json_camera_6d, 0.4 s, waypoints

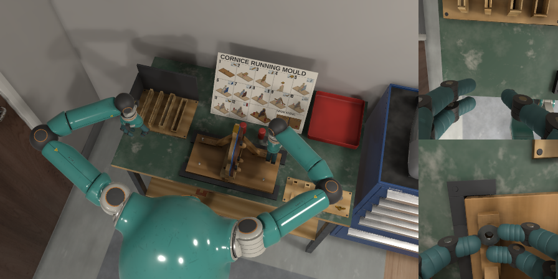R 267 62 1812, 4 46 89, -27 86 -43, 10, tips 0 -16 130, 12 17 131, -12 5 129. L -294 -27 1740, 4 44 90, 96 22 -15, 28, tips 0 23 146, 12 -22 147, -12 -22 147. Base. Camera 1718, -3 -44 -90
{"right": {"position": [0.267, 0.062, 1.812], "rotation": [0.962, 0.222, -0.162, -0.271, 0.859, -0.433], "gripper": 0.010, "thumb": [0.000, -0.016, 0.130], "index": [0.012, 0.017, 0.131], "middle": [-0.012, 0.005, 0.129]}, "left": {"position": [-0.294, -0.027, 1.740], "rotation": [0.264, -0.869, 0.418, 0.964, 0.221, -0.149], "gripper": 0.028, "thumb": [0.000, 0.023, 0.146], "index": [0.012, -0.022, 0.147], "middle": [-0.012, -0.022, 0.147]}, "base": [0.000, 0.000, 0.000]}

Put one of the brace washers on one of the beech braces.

{"right": {"position": [0.266, 0.064, 1.814], "rotation": [0.960, 0.236, -0.152, -0.279, 0.870, -0.408], "gripper": 0.000, "thumb": [0.000, -0.013, 0.128], "index": [0.012, 0.012, 0.129], "middle": [-0.012, 0.005, 0.129]}, "left": {"position": [-0.294, -0.027, 1.740], "rotation": [0.264, -0.869, 0.418, 0.964, 0.221, -0.149], "gripper": 0.028, "thumb": [0.000, 0.023, 0.146], "index": [0.012, -0.022, 0.147], "middle": [-0.012, -0.021, 0.146]}, "base": [0.000, 0.000, 0.000]}
